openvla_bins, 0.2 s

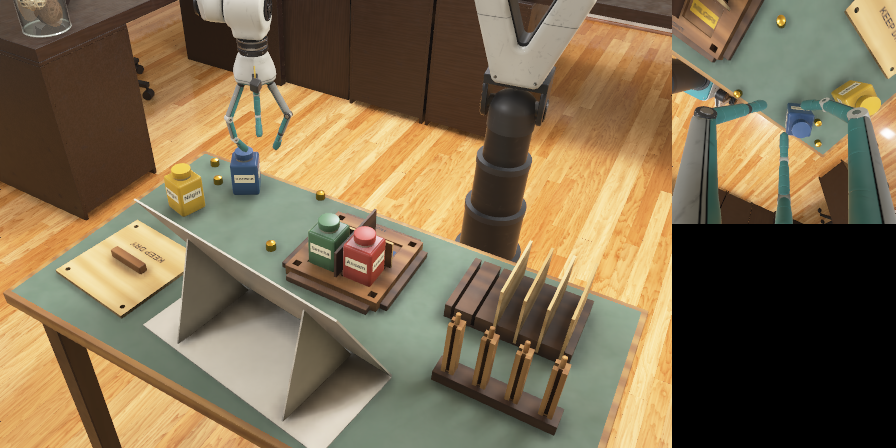R -162 -177 1390, -1 78 62, -92 -24 30, 59, tips 0 -36 199, 31 18 199, -31 18 199. Base. Camera 1691, 0 -78 -62

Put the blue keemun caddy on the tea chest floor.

110 122 152 128 129 127 87 128 128 128 128 128 128 128 128 128 128 128 128
